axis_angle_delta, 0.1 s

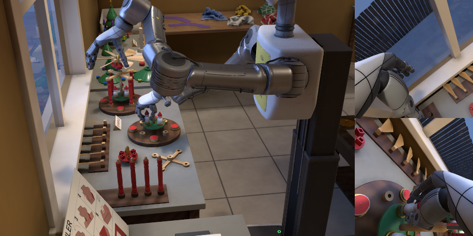R 570 -316 99, 0 -33 -94, 100 -5 1, 17, tips 16 33 134, 26 67 136, 7 66 135, -11 46 60. L 675 11 489, 0 0 -100, -100 0 0, 104, tips 9 10 133, 25 -112 135, 6 -113 135, -11 -113 131. Base. Camera 468 1440 1015, -2 -89 -47, -100 3 -2

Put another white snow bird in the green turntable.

right position: 0.0 0.0 -0.1; rotation: 0.24 -0.13 -0.96 4.2; gripper: 0.3; thumb: 0.1 1.2 -0.3; index: -0.1 -0.7 -0.2; middle: 0.0 -0.5 -0.2; ring: 0.0 -0.1 0.1
left position: 0.0 0.0 0.0; rotation: -0.76 -0.64 0.05 0.1
